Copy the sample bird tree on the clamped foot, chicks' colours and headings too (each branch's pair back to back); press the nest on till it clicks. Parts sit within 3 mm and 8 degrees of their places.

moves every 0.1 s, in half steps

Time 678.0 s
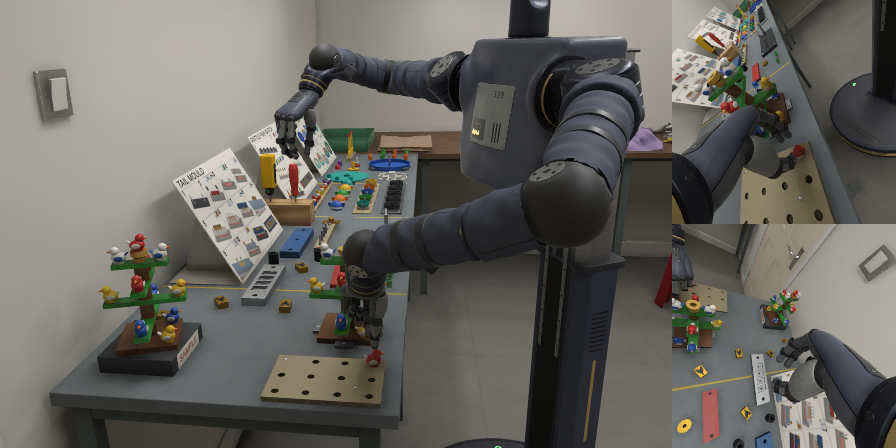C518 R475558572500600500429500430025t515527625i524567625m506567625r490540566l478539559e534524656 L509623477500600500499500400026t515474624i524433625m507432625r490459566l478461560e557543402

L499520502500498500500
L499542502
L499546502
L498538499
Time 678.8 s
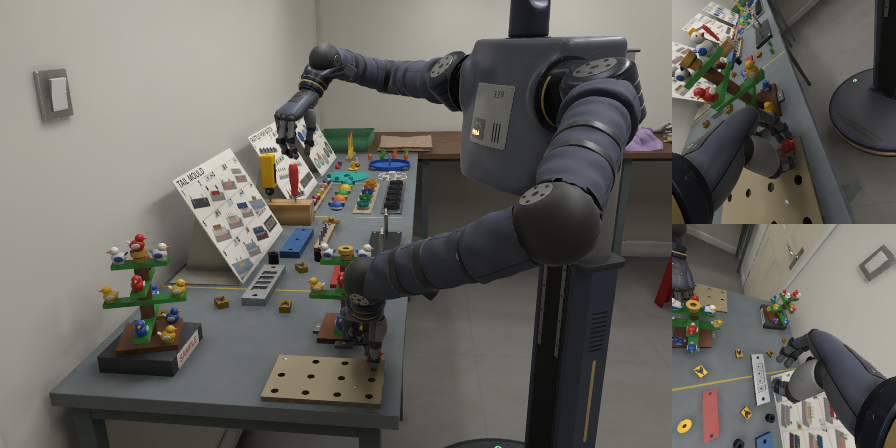C518 R475558572500600500429500430025t515527625i524567625m506567625r490540566l478539559e534524656 L509634477500600500500500400026t515474624i524433625m507432625r490459566l478461560e556549405

hold
Lt500496500i500504500m500505500
Lt500495500i500505500
Lt500495500m500506500
L500500500t500496500i500505500m500506500
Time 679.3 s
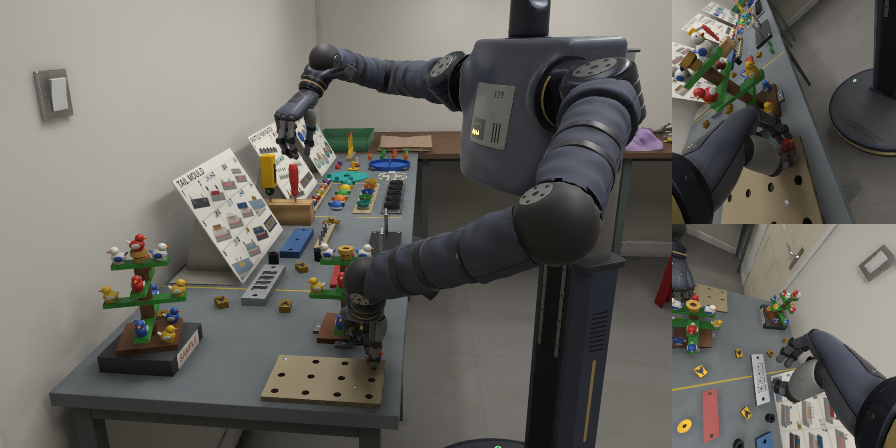C518 R475558572500600500429500430025t515527625i524567625m506567625r490540566l478539559e534524656 L509634477500600500500500400018t515470625i524437625m507437626r490459566l478461560e556549405

Lt500501500i500505500m500501500
Li500505500
Lt500495499i499501500m499503499r500500499l501500499
Lt501488497i499501499m499506498r500500497l501499498
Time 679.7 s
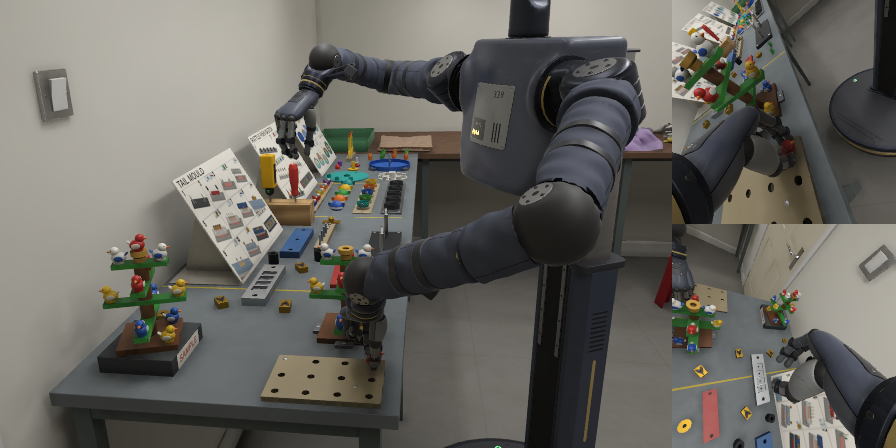C518 R475558572500600500429500430025t515527625i524567625m506567625r490540566l478539559e534524656 L509634477500600500500500400017t515471625i524440626m507438626r490459566l479461560e556549405

Lt501490498l501500497
Li499503498m500504498r500500497
Lt501491498m500505498r500500497l500500497
Li499504499
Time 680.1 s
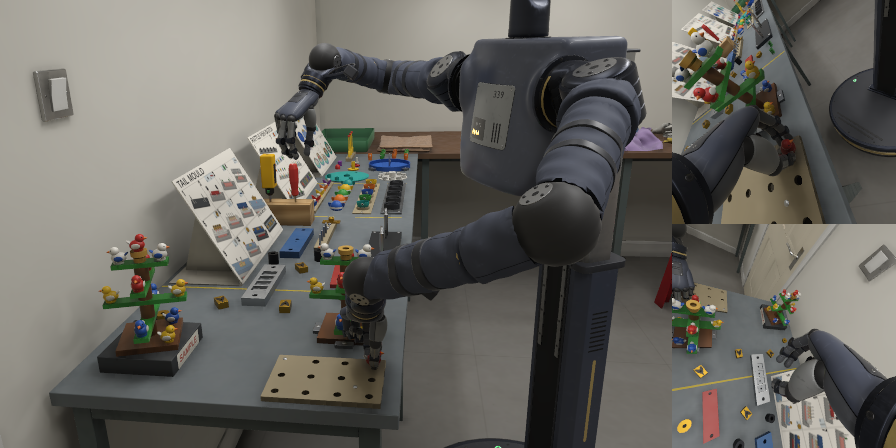C518 R475558572500600500429500430025t515527625i524567625m506567625r490540566l478539559e534524656 L509634477500600500500500400015t515469625i524439625m506439626r490459563l479461557e556549405

Lr500500497l501499498
L500498500t500490497r500500497l501499498
L500488500l500499498e497488497
L500474500r500499497l500500498e497480495
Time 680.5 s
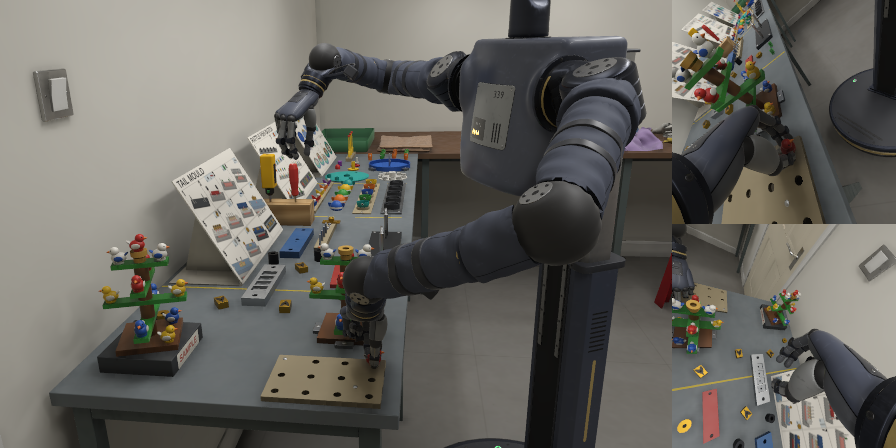C518 R475558572500600500429500430025t515527625i524567625m506567625r490540566l478539559e534524656 L509633477500600500500500400015t515469624i524439625m506439626r491459559l479460554e556548404

L499454502l500500498e499474492
L498438506500502500500i499505498l500499498e498466490
L496420517500506500500t500490497m500506497r499499498
L493408530498508499500
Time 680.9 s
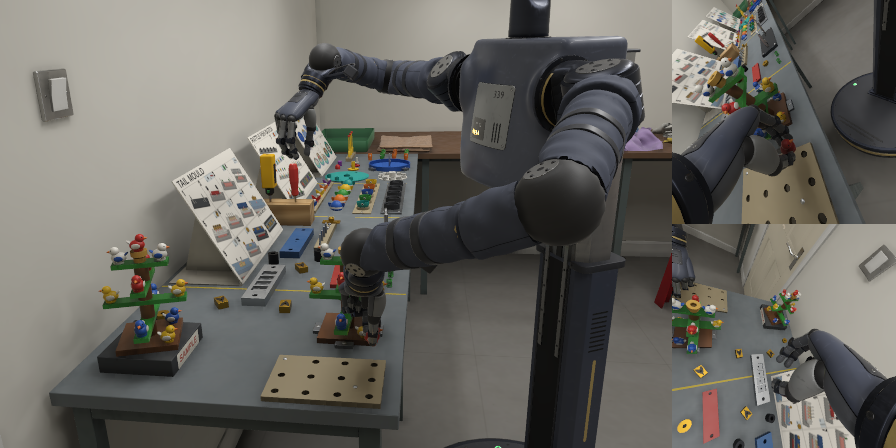C518 R475558572500600500429500430025t515527625i524567625m506567625r490540566l478539559e534524656 L508620479500600500498500400015t515469624i523439625m506439626r490458557l479459551e556541402

L486408548500508500500t500489497r499499499
L481414560500508500500t500488497m500506498l500499500
L480420567500508500500r500499500e447464532
L479422571500508500500e443464541
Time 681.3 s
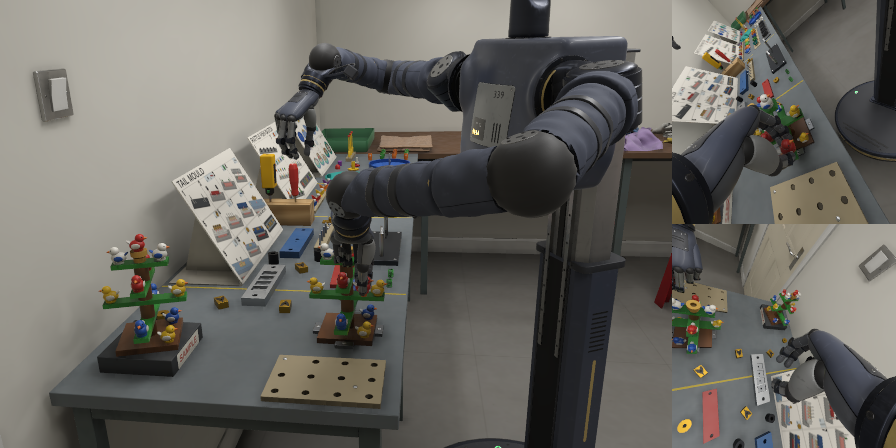C518 R475558572500600500429500430025t515527625i524567625m506567625r490540566l478539559e534524656 L505601491499600500492500400015t515469624i523439625m506439626r490458556l478458551e547534407

L478426576501508498500e442464545
L478430576501508498500
L477440577500508500500
L478454573500506500500
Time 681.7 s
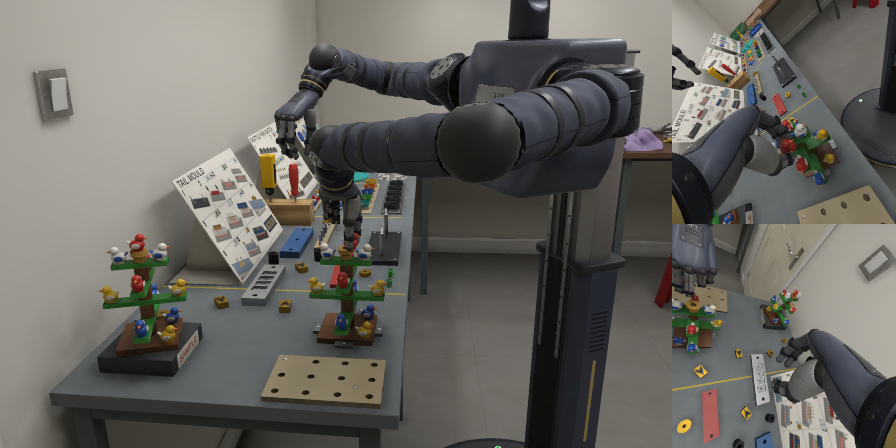C518 R475558572500600500429500430025t515527625i524567625m506567625r490540566l478539559e533525656 L500586507500600500485500401015t515468624i523439625m506439626r490457556l478458551e535527417

L486488548500504500500
L493518520
L499522504
hold
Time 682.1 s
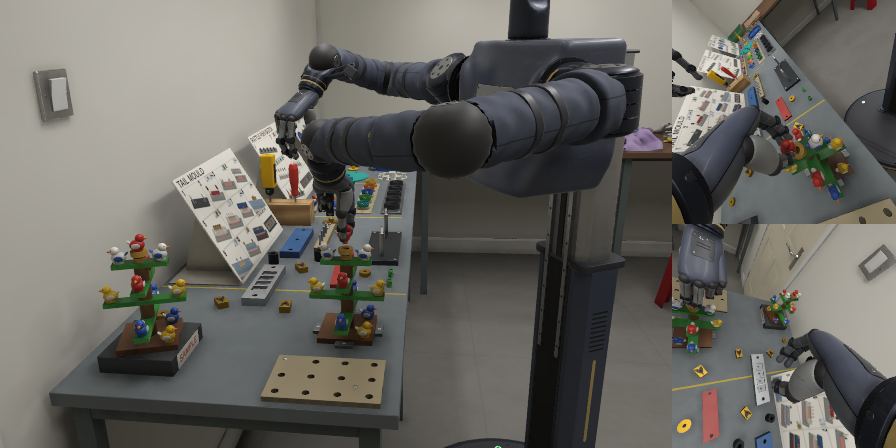C518 R475558572500600500429500430025t515527625i524567625m506567625r490540566l478539559e533525656 L498587514500600500484500401015t515468624i523439625m506439626r490457556l478458551e530528423

hold
hold
L503506497
L504510495
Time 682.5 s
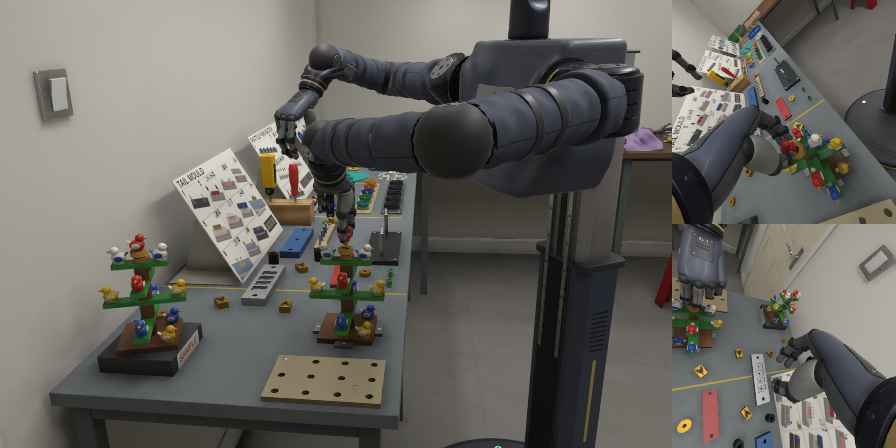C518 R475558572500600500429500430025t515527625i524567625m506567625r490540566l478539559e533525656 L498587514500600500484500401015t515468624i523439625m506439626r490457556l478458551e531528422

L503508497
L500506500
L497506503
hold
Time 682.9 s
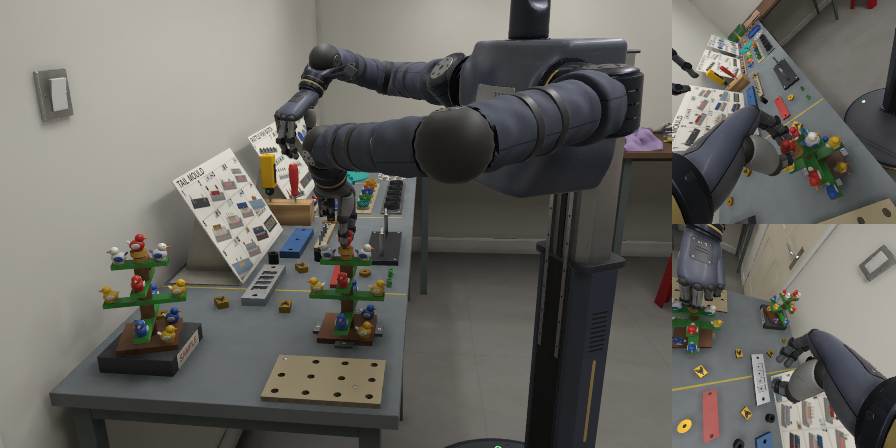C518 R475558572500600500429500430025t515527625i524567625m506567625r490540566l478539559e533525656 L498589513500600500484500401015t515468624i523439625m506439626r490457556l478458551e531529423

L499504502
L501504498e500494500
hold
hold
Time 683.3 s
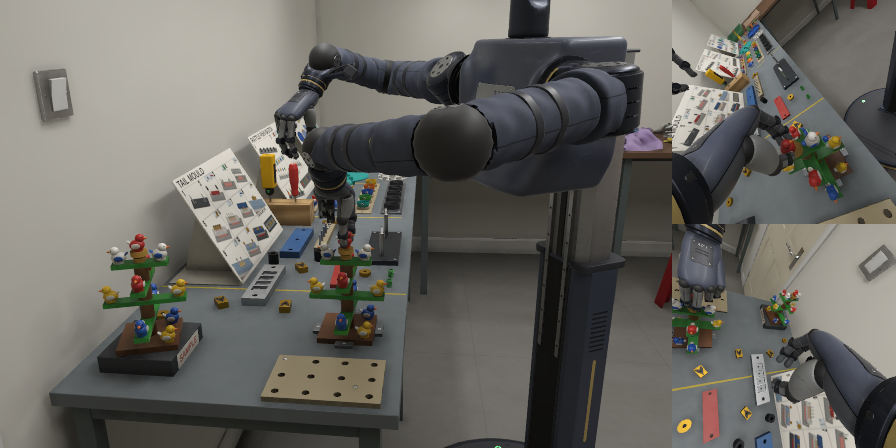C518 R475558572500600500429500430025t515527625i524567625m506567625r490540566l478539559e534524656 L498590513500600500484500401015t515468624i523439625m506439626r490457556l478458551e531529423

hold
L500500500
hold
L500504500
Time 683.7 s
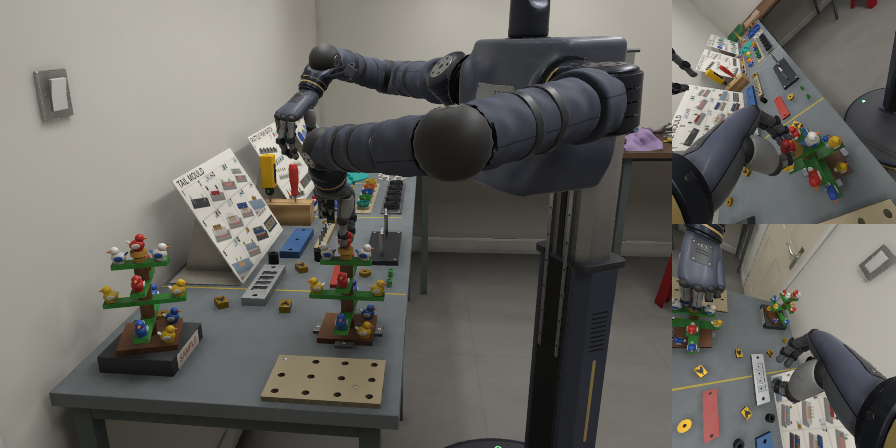C518 R475558572500600500429500430025t515527625i524567625m506567625r490540566l478539559e534524656 L498590513500600500484500401015t514468624i523439625m506439626r490457556l478458551e531529423

L500506500t501491498i500503500m500506498
L501506498t500497499i500501500m500502499
Lt500501500i500499500m500499500
Lt500502500i500498500m500498500
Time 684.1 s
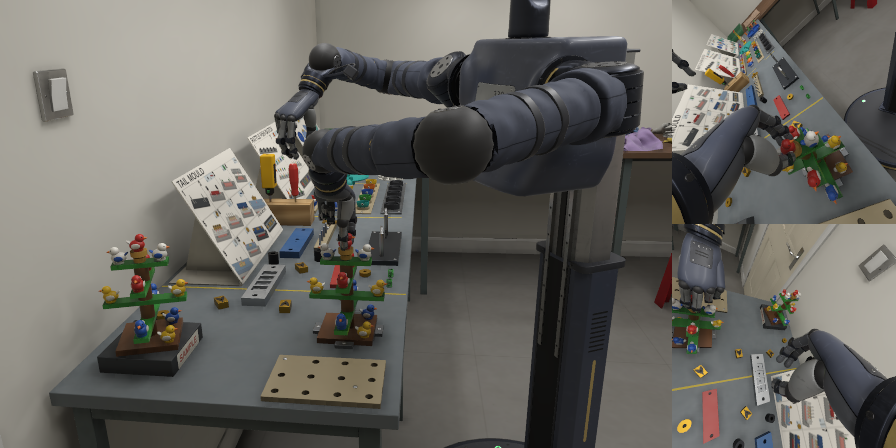C518 R475558572500600500429500430025t515527625i524567625m506567625r490540566l478539559e534524656 L498591513500600500484500401017t515470625i524438625m506438626r490457556l478458551e531529423

Lt500503500i500497500m500497500
L500500500t500504500i500496500m500496500
Lm500495500r500501502l501502502
Lm500497500r500502506l500501503
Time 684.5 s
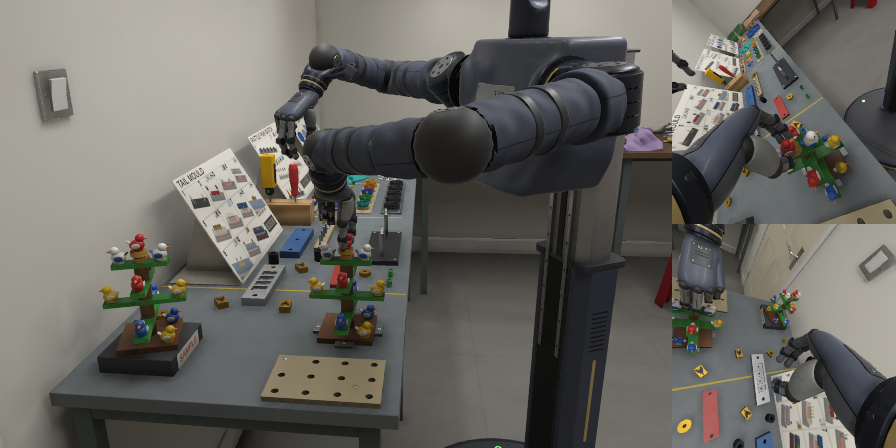C518 R475558572500600500429500430025t515527625i524567625m506567625r490540566l478539559e534524656 L498591513500600500484500401025t514474625i524434625m507433626r490458557l478459552e531529423

Li500499500r500501504l500501504
Li500499500r500501503l500501503
L500498500r500500502l501503504
L500484500l501502503
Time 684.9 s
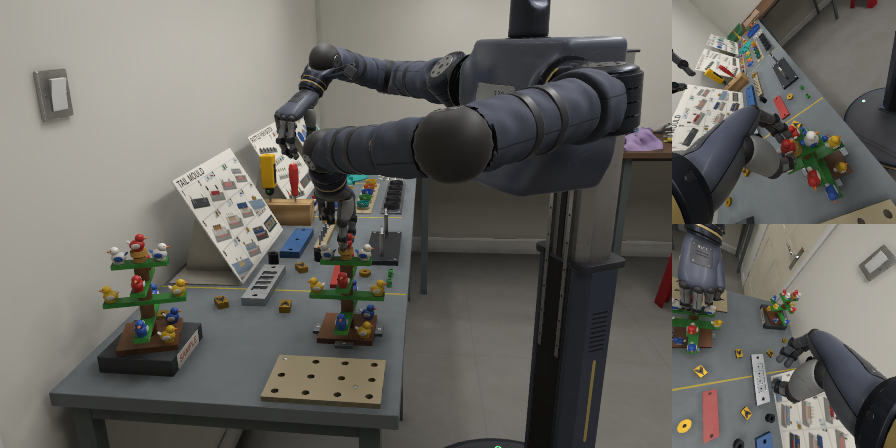C518 R475558572500600500429500430025t515527625i524567625m506567625r490540566l478539559e534524656 L498590513500600500484500401027t514474625i524433625m507432626r490459562l479461557e531529423

L501466498t501503500i500496500m500497500r500500502
L509452489t501512500i500488500m500488500r500500502l500500501
L521446475t500519500i500480500m500480500r500500502l500500501
L534442456t500525500i500476500m500476500r500500502e534466456
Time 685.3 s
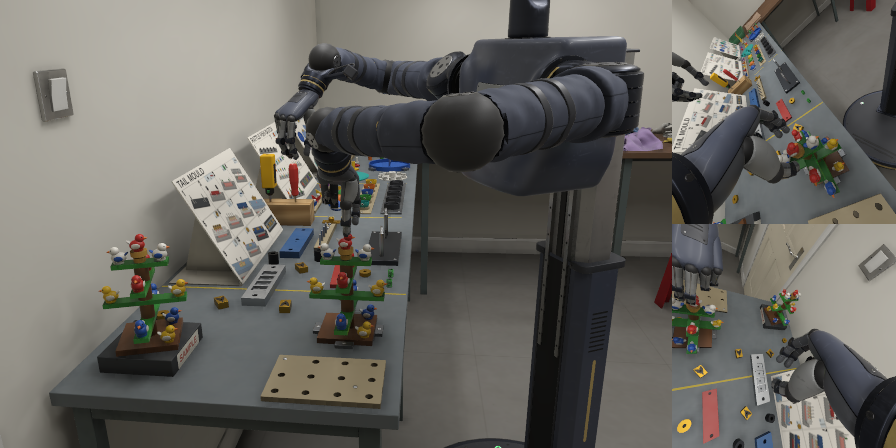C518 R475558572500600500429500430025t515527625i524567625m506567625r490540566l478539559e534524656 L500582511500600500484500401048t515484625i524421626m507421626r490459564l478462558e533525420

Re502494501 L547440440t500524499i500475499m500474499l500499501e550464443
L554440433t500520498i500481498m500481499r500501501e564470436
L555444431e570478438
L552448431e569476448
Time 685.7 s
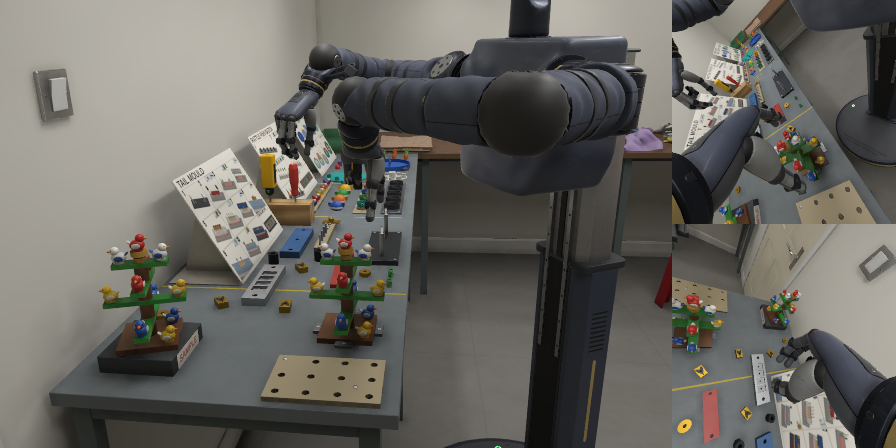C518 R475558572500600500429500430025t515527625i524567625m506567625r490540566l478539559e534524656 L512568496499600500484500401096t515512623i524394624m507395625r490460566l478461559e546518407

L547450438i500499500
L537462453
L527474468
L514488483
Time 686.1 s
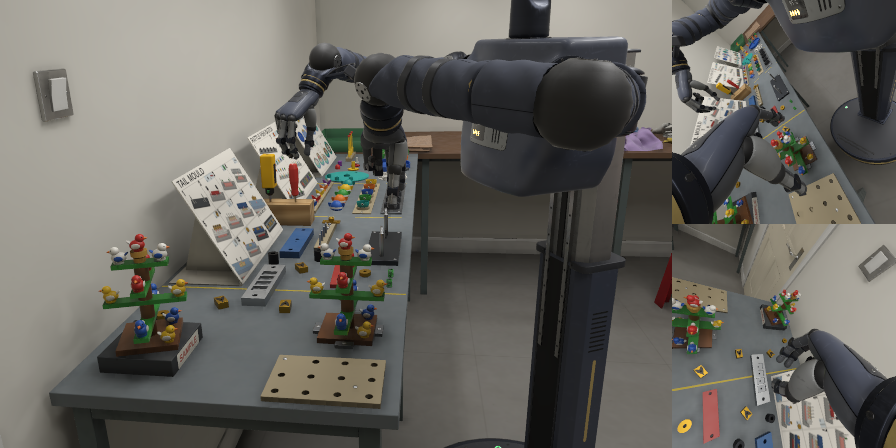C518 R475558572500600500429500430025t515527625i524567625m506567625r490540566l478539559e534524656 L520560486499600500484500401096t515512623i524394624m507394625r490460566l478461559e558516399

hold
hold
hold
hold
hold
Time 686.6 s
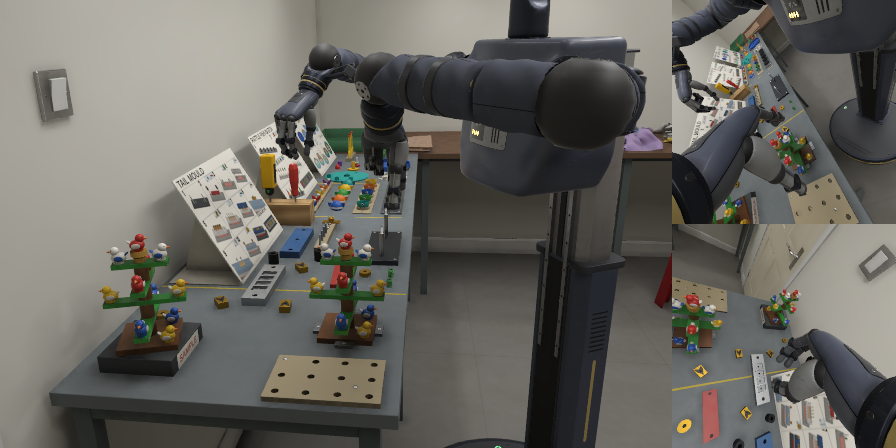C518 R475558572500600500429500430025t515527625i524567625m506567625r490540566l478539559e534524656 L520560486500600500484500401096t515512623i524394624m507394625r490460566l478461559e558515399

hold
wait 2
L500498500
hold
hold
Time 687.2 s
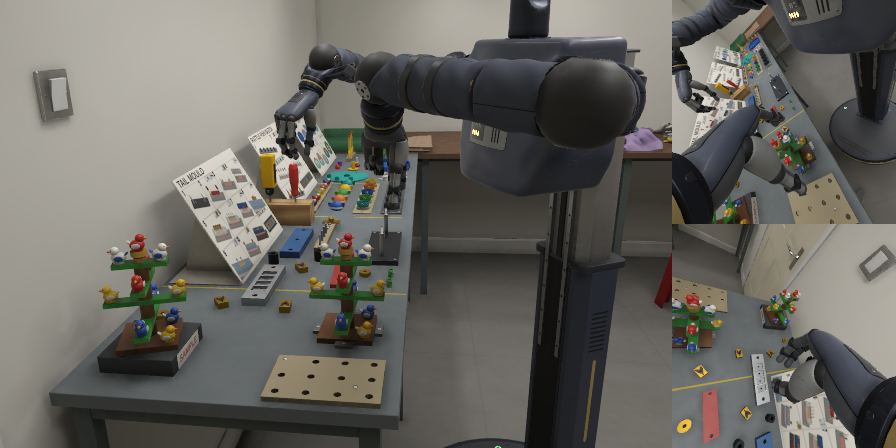C518 R475558572500600500429500430025t515527625i524567625m506567625r490540566l478539559e534524656 L520560486500600500484500401096t515512623i524394624m507394625r490460566l478461559e558515399

hold
hold
hold
hold
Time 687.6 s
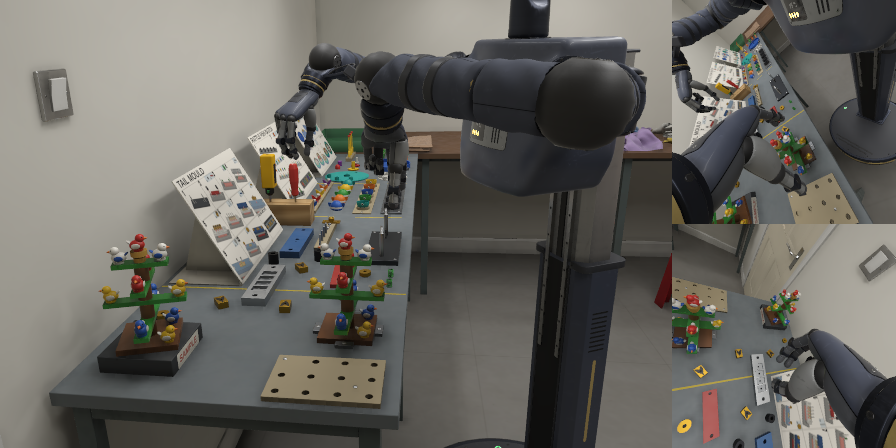C518 R475558572500600500429500430025t515527625i524567625m506567625r490540566l478539559e534524656 L520560486500600500484500401096t515512623i524394624m507394625r490460566l478461559e558515399

hold
hold
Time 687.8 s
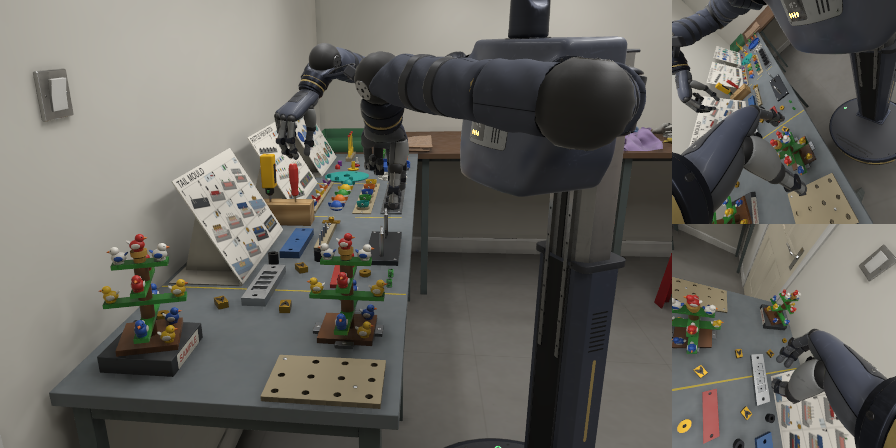C518 R475558572500600500429500430025t515527625i524567625m506567625r490540566l478539559e534524656 L520560486500600500484500401096t515512623i524394624m507394625r490460566l478461559e558515399

hold
hold
hold
hold
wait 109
done
